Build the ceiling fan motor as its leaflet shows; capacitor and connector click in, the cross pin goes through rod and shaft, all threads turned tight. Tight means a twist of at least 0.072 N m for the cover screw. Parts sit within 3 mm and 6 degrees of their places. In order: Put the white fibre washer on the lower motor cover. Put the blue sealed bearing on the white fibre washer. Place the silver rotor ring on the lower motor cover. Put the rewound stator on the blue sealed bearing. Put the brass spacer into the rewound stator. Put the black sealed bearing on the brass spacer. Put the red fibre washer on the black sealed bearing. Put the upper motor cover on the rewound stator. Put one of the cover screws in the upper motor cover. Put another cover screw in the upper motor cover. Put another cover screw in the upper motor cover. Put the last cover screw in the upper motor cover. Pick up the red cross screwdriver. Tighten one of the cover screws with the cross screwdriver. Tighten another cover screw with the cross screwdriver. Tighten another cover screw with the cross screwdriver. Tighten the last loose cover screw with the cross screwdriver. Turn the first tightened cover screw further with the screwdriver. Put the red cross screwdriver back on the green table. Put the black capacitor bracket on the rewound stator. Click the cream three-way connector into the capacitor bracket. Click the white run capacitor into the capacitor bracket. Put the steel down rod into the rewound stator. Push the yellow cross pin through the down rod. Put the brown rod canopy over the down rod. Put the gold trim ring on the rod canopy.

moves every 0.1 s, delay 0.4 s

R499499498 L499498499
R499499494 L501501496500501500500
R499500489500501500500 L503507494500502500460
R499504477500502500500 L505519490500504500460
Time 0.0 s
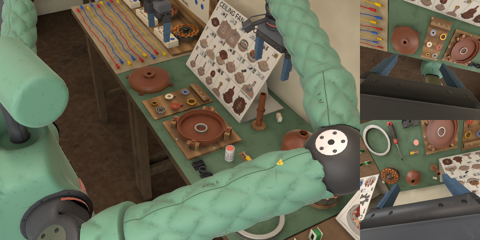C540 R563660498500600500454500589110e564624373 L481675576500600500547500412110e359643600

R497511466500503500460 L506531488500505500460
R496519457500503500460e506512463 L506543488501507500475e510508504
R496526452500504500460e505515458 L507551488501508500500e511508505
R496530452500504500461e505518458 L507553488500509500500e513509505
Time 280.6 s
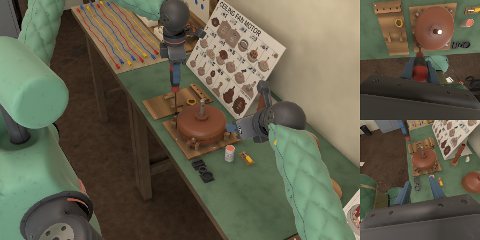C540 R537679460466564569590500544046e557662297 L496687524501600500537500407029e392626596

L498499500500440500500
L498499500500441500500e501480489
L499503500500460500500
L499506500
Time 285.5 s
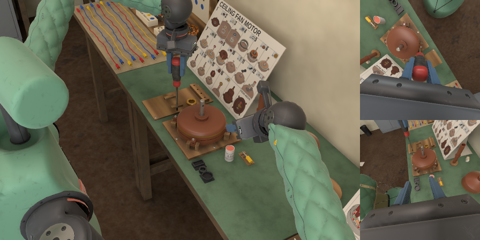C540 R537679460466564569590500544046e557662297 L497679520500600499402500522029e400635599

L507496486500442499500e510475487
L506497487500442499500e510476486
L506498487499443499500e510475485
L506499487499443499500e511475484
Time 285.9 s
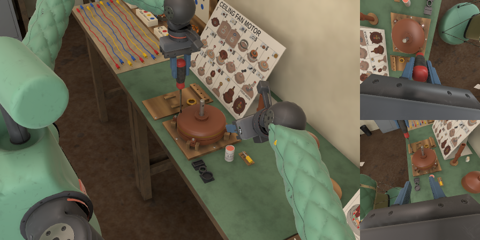C540 R537679460466564569590500544046e557662297 L500677515501600499416501446029e403625595

L506500487500443499500e511474482
L506501487500443499500e512473480
L506501487500444499500e511473479
L506501487500444499500e512471477
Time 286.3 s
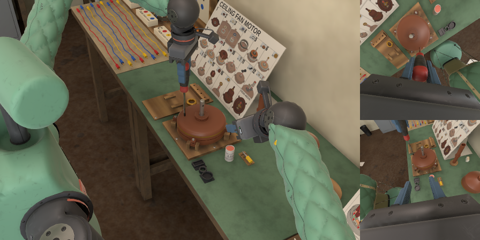C540 R537679459466564569590500544046e557662297 L503677509502600500481501402029e405614589

L506503487500443500500e512471475
L506503488499443500500e512471473
L505504489500445499500e515484483
L504505489500451499500e517492489
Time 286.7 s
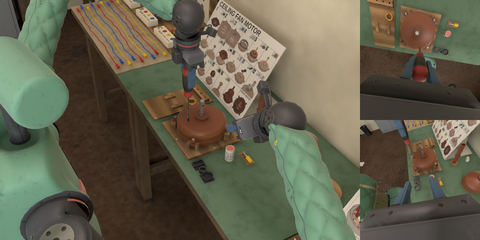C540 R537679459466564569590500544046e557662297 L506678504502600502558501418029e408602579

L503507492500462499500
L502506495500473499500
L500504497500486500500
L499504499
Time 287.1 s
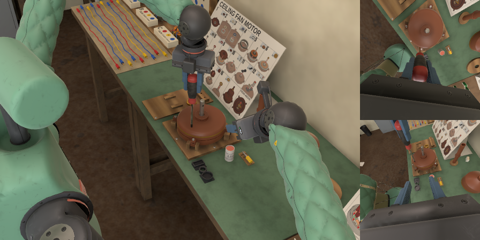C540 R537679459466564569590500544046e557662297 L509680498500600503599500483029e412594571

hold
hold
L498499500
hold
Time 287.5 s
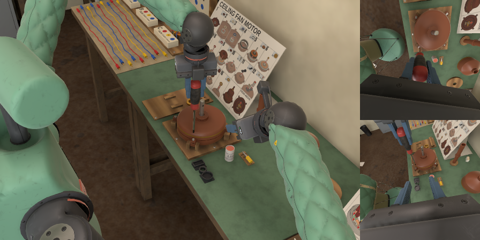C540 R537679459466564569590500544046e557662297 L510683496499600502599500516029e414591568

hold
hold
L499502499
L498506497499500499500
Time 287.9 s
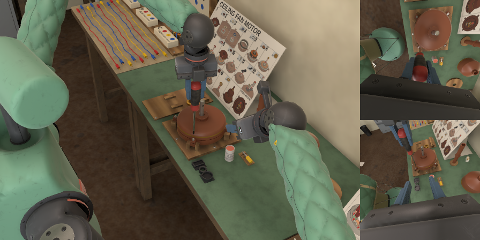C540 R537679459466564569590500544046e557662297 L510684496499600502599500516029e414591568

L498509497
L498509498
L498507499
L499504500
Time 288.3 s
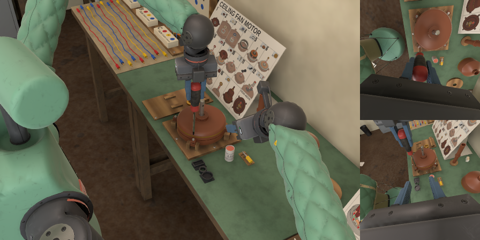C540 R537679459466564569590500544046e557662297 L510685496500600502599500516029e415591569

L499503500
hold
hold
L499503501499523500500e507514510
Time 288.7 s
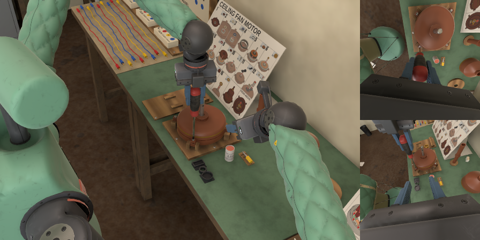C540 R537679459466564569590500544046e557662297 L510688495500600502599500516029e416592569

L499502501499546500500
L499503501499558500500e512533525
L499503501499559500500
L499503500499560499500e512531521
